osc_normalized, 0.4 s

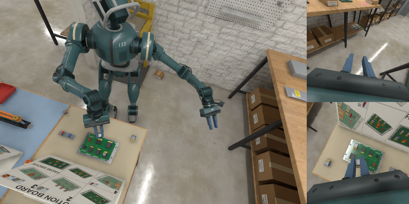R 634 17 142, 46 10 -88, 35 -93 7, 13. L 526 642 121, 77 33 -55, 40 -92 1, 27. Base. Camera 903 196 888, -55 9 -83, -3 99 13

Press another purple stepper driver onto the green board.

[0.139, -0.043, -0.092, 0.028, -0.226, -0.398, 0.99, 0.000, 0.000, 0.000, 0.000, 0.000, 0.000, 0.51, 0.000, 0.000, 0.000]
